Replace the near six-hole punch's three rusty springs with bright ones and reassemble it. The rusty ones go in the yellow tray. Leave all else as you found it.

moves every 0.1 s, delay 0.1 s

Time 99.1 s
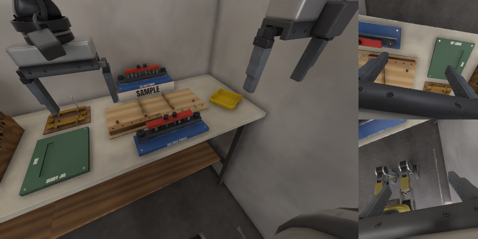C542 R546532310500600500594500535110e609493277 L449547314500600500406500465110e401503262

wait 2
R501500501500501501500
R503500503500504502500
R506501505500506503500
R508501506500508504500e507508495
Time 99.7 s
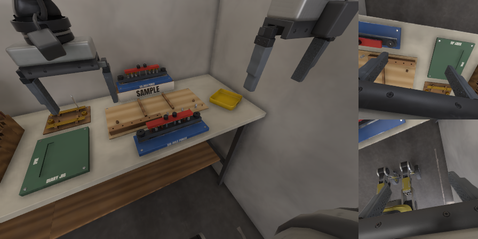C542 R547532310498600500595502531110e610494277 L449547314500600500406500465110e401503262

R509502508499511505500e508508493
R511503509499513506500e510513494
R512505511499514507500e511518496
R512507512498515508500e511521496
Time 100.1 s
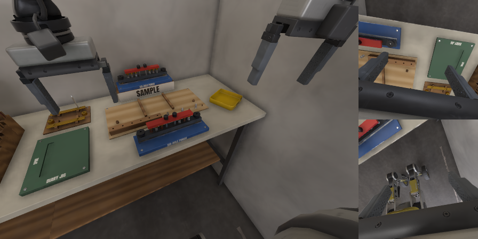C542 R552534314490599500598510514110e613499275 L449547314500600500406500465110e401503262

R512509513497517509500e511524497
R511511514496517510500e510526499
R510513514495517510500e509529501
R507517515493517510500e507530503
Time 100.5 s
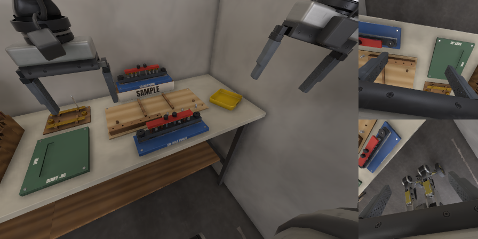C542 R557538320475597499596525489110e618510273 L449547314500600500406500465110e400503262

R503519515492516510500e504532507
R498521516491515509500e501532511
R492523516490514508500e497532515
R487524516490513507500e494531518 Le500501500
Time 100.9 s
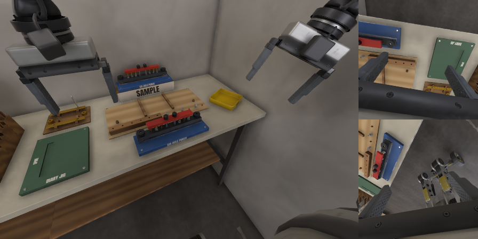C542 R557546327460592495586535463110e620524277 L449547314500600500406500465110e400503262

R481524515490511506500e491530521
R475522515490509504500e486524526
R470523514489508502500e482519528
R467520513490506500500e479516529
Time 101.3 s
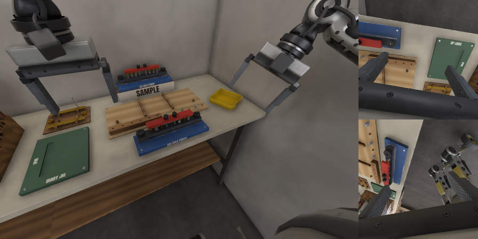C542 R548556333452587488576534444110e616536286 L449547314500600500406500465110e400503262

R464518511491505498500e476511530
R463516509493504495500e475505529
R463513508495503493500e473500529
R464511507497503492500e472497527
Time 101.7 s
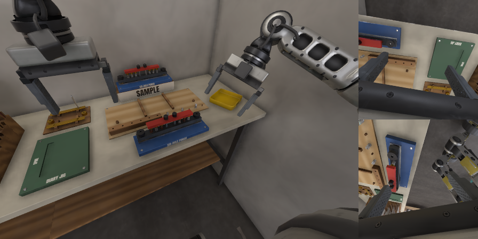C542 R533564338455587480573523435110e606541299 L449547314500600500406500465110e400503262

R466509507498503490500e472490525
R469508506500503489500e470486524
R473506506502503488500e472484520
R477504506503503488500e474481517
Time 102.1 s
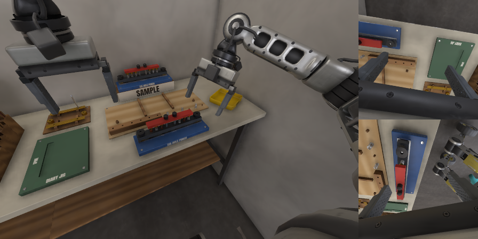C542 R518568341468593480573510432110e593538310 L449547314500600500406500465110e401503262

R481502507505504489500e476481514
R484501508506504489500e478481510
R488499508506504489500e480479508
R491499508506504490500e482481506
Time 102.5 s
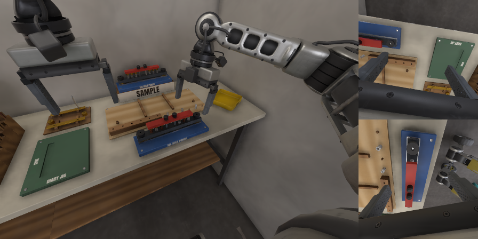C542 R510569345484598487570502428110e582530317 L449548314500600500406500465110e400504262

R493498508506504492500e485483504
R495497507506503493500e487486503
R497497506505503494500e489488502
R498498505504502496500e492490501
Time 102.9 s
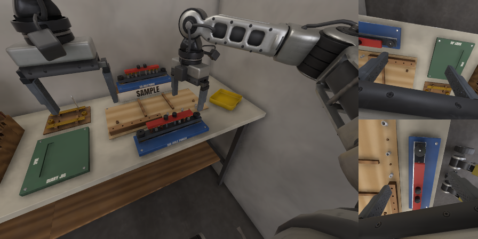C542 R508568348496600497566500425110e575522319 L449547314500600500406500465110e400503262

R499498504503502497500e496494500
Re498497500
hold
hold
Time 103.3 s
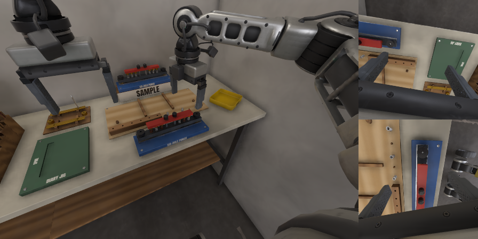C542 R507567349500600500564500423110e573519320 L449547314500600500406500465110e401503262

B502500498
B509500487
B522499470
R501501501 L501501502 B534499453
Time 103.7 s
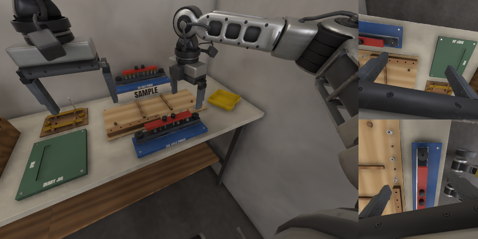C541 R507567349500600500564500423110e572519320 L449547314500600501406500465110e400504260

R501502502 B542498442
R501501501 B544498440
R501500500 B540498445
B531498457
